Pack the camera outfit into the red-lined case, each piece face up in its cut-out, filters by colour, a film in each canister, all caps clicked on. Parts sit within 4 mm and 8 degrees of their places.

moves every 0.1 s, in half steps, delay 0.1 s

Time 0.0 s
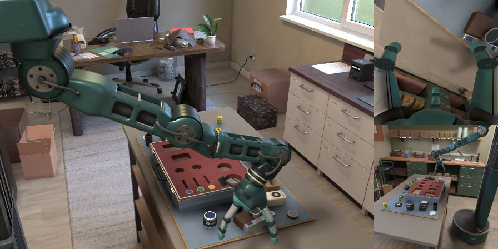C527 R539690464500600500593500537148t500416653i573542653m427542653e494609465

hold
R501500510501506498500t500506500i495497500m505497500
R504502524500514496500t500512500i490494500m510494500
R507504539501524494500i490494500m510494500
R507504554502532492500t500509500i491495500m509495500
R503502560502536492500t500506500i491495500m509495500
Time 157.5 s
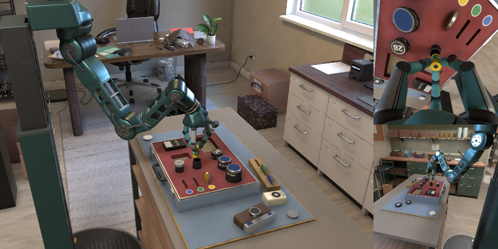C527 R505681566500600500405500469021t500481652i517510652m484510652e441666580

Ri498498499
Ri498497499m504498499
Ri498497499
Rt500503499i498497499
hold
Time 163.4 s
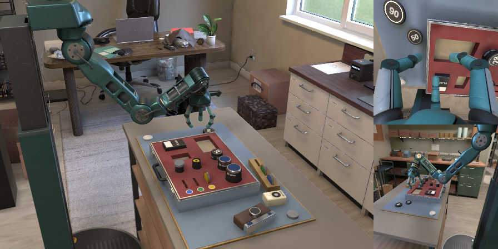C527 R511686626500600499493499400065t500459653i535520652m465520653e452661602

R506524564502464501500
R506542560503466499500
R506558552501470498500
R502570539500478500500
R502570527500486500500
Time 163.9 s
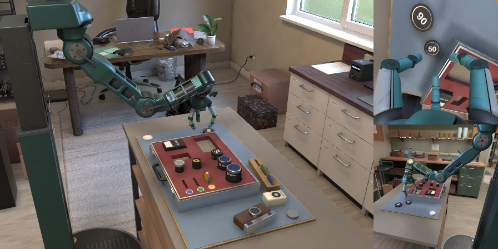C527 R513699642500600499525500403065t500459653i535520652m465520653e455657611

R501554514501492498500
R500534504
R500516500
hold
hold
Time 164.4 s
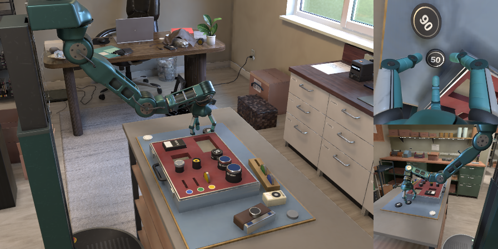C527 R513707644501600500529500404065t500459653i535520652m465520653e454657611

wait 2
R500512500
R500524500501500503500
R500526500
R502522501
R500520500
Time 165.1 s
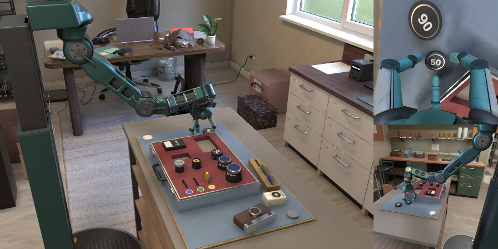C527 R513711644499600500529500404065t500459653i535520652m465520653e454657611

R500516500
R500508500
hold
hold
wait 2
Rt500505500i496498500m505497500
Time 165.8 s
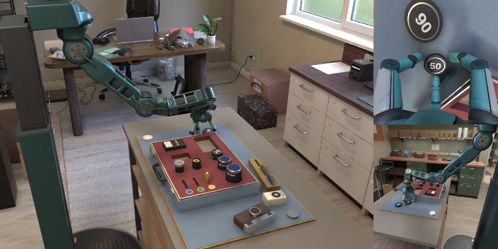C527 R513714644499600500529500404065t500459653i535520652m465520653e454657611

hold
Rt500505500
Rt500505500i496498500m505497500
Ri496498500
Rt500502500i498499500m502499500
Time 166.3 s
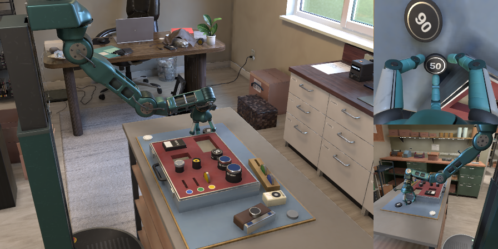C527 R513714644499600500529500404053t500466653i531518652m469518653e454657611

Rt500505499i494497499m507496498
Rt500506498i493496498m508495497
Rt500506498i493496498
Rm507496498
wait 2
R500486500
R500468500
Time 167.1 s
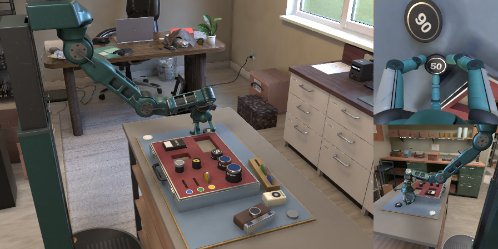C527 R513714644500600500529500404048t500469652i528516652m472516652e454657611

R502442497
R502422492500504500500
R505416477500514500500
R508422463500522500500
R512442449500530500500
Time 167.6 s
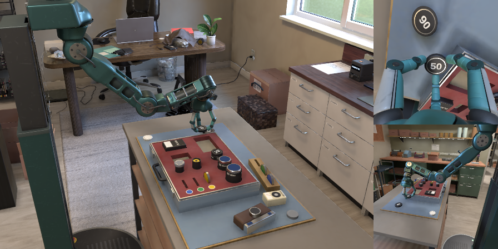C527 R514698642500600500524500403048t500469652i528516652m472516652e455657610

R514466438499534502500
R513484433499538502500
R515492432500540500500
R515496432500538500500
R515498432500538500500
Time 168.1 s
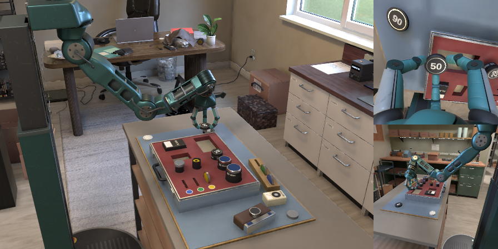C527 R517689626500600501492501400048t500469652i528516652m472516652e455658602

R514498434500538500500
R514496434500538500500
R517494433498538499500
R516496435498538499500
R514496434500538500500
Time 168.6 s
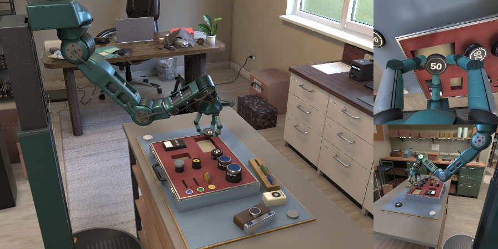C527 R521688607500600501458501409048t500469652i528516652m472516652e454659594

R514496434500538500500
R515496432500538500500
R514496434498538499500
R514496434498538499500
R514496434500538500500
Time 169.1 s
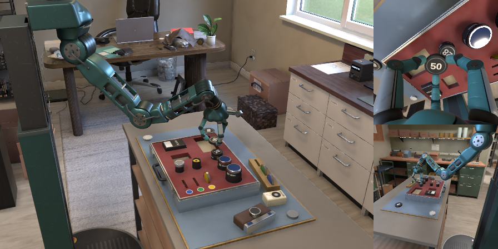C527 R525687589500600501428501430048t500469652i528516652m472516652e454658587

R514496434500538500500
R515498437498538499500
R513502444498532499500
R510506452500528500500
R506508466499520502500
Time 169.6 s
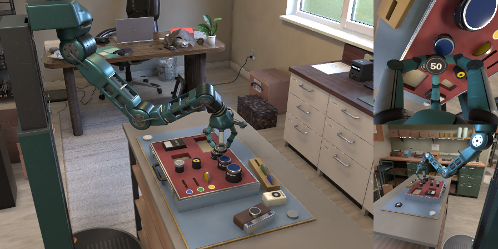C527 R529687572501600501409501459048t500469652i528516652m472516652e455656581

R505508480497512501500
R502504492
hold
R500500500
hold
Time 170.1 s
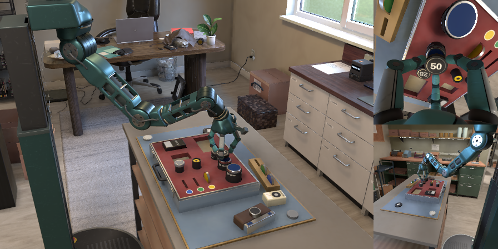C527 R531688566500600500405500469048t500469652i528516652m472516652e455655579

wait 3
R504504498
R508506495
R510508492
R510508492
R505508496
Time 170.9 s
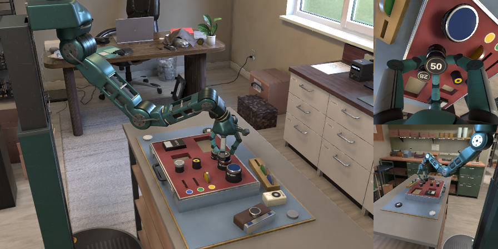C527 R532689565500600500405500469048t500469652i528516652m472516652e456654579

R503508499
R500510500
R499510502
R499510502i494495498
R499508502
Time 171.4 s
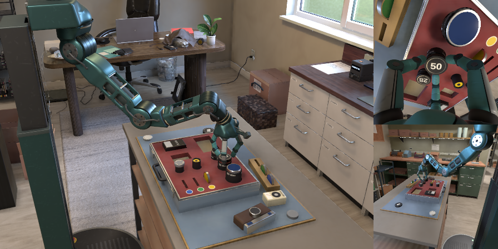C527 R533692565500600500405500469048t500469652i528516652m472516652e456654578

R500504500
hold
hold
Rt500503499i497498499m504498499
R500496500t500501500i500500501m501500500
R500482500t500499500i501501500m499500500
